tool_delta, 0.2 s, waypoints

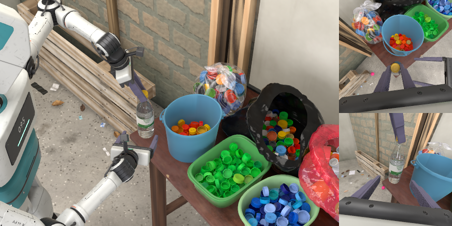R -112 1537 1302, 16 42 89, 98 0 -18, 104. L -101 1420 1399, 39 92 3, 8 0 -100, 31. Camera 1654, 0 74 68, 100 0 0

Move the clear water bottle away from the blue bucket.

R500500500 L488553494495500511496
